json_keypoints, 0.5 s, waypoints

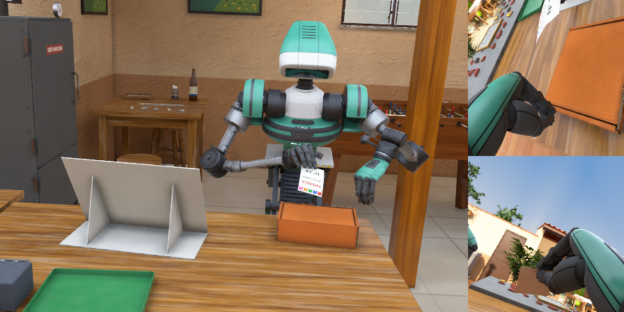R 538 26 1014, 90 30 -33, 35 -2 94, 0, tips 15 38 124, 21 47 125, 4 53 125, -13 54 121, -28 49 109. L 561 189 923, 0 1 -100, -67 74 0, 0, tips 14 -39 124, 21 -48 125, 5 -49 125, -12 -51 122, -27 -53 109. Base. Camera 2127 -80 1461, -96 -9 -26, -10 99 4
{"right": {"points": [430.7, -9.8, 1053.4, 534.8, 25.8, 1004.3, 541.8, 25.5, 1023.1], "thumb": [15.1, 37.6, 123.6], "index": [21.3, 47.3, 124.6], "middle": [3.7, 52.8, 125.1], "ring": [-12.7, 54.4, 120.7], "little": [-27.6, 48.7, 109.2]}, "left": {"points": [561.4, 188.6, 1043.3, 554.7, 196.7, 923.4, 568.1, 181.8, 923.3], "thumb": [13.6, -39.2, 123.8], "index": [21.2, -48.3, 124.9], "middle": [4.7, -49.4, 124.8], "ring": [-12.5, -50.9, 121.8], "little": [-27.2, -52.9, 109.0]}, "base": [0.0, 0.0, 0.000]}

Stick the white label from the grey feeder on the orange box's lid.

{"right": {"points": [406.4, 17.9, 992.8, 511.4, 53.7, 946.0, 518.0, 53.4, 964.9], "thumb": [17.7, 45.6, 121.1], "index": [20.0, 43.8, 123.0], "middle": [3.9, 51.6, 124.7], "ring": [-12.7, 54.3, 120.6], "little": [-27.5, 48.7, 109.2]}, "left": {"points": [575.7, 170.2, 1041.6, 570.0, 178.6, 921.6, 583.5, 163.2, 921.7], "thumb": [14.2, -43.3, 122.7], "index": [21.9, -49.6, 125.0], "middle": [4.7, -49.2, 124.7], "ring": [-12.5, -51.6, 121.8], "little": [-27.2, -52.8, 109.0]}, "base": [-0.1, 0.0, 0.000]}
